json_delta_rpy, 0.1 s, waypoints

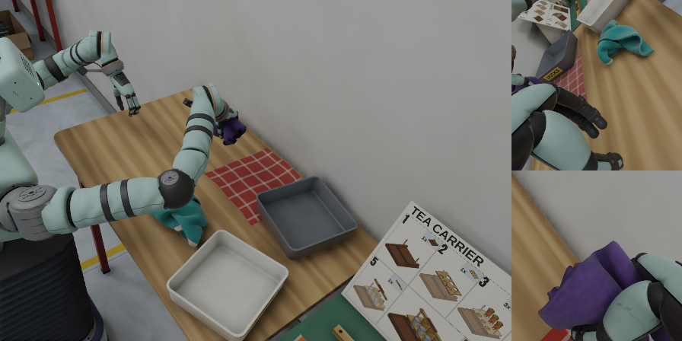R 710 -172 949, 3 1 -100, 99 16 3, 18, tips 12 19 105, 18 50 106, 3 50 106. L 497 56 972, 0 0 -100, -26 97 0, 28, tips 13 -19 104, 18 -60 105, 4 -59 105. Base. Camera 50 -988 1784, 51 52 -68, 77 -63 10

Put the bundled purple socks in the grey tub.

{"right": {"position": {"x": 3.5, "y": -52.9, "z": 1.8}, "rotation": {"roll": -0.2, "pitch": 0.1, "yaw": -0.3}, "grip": 0.05, "thumb": {"thumb_x": 0.5, "thumb_y": 3.7, "thumb_z": -0.4}, "index": {"index_x": -0.2, "index_y": -1.9, "index_z": -0.5}, "middle": {"middle_x": 0.1, "middle_y": -0.5, "middle_z": -0.8}}, "left": {"position": {"x": 0.3, "y": 0.9, "z": -0.3}, "rotation": {"roll": -0.1, "pitch": 0.0, "yaw": 0.7}, "thumb": {"thumb_x": 0.2, "thumb_y": -0.3, "thumb_z": -0.3}, "middle": {"middle_x": 0.0, "middle_y": -0.2, "middle_z": -0.9}}, "base": {"forward": -0.2, "left": -0.6, "turn_left": 0.0}}
